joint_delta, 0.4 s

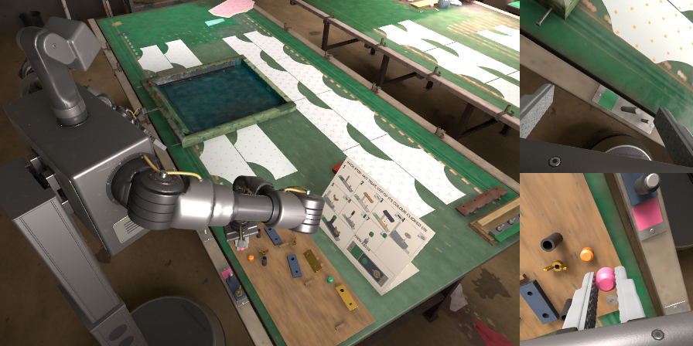R joints 62 29 -107 111 -69 -34 107, 348 -193 872, 0 0 -100, -89 47 0, 20. L joints 54 77 -101 114 -13 -25 -73, 429 427 939, 50 -18 -85, 0 -98 21, 110. Torso joints 915. Base. Camera -140 -758 1960, 51 50 -70, 69 -72 -1

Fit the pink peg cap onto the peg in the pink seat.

R451560448625505390551480 L501500500500498500501500 B500500500
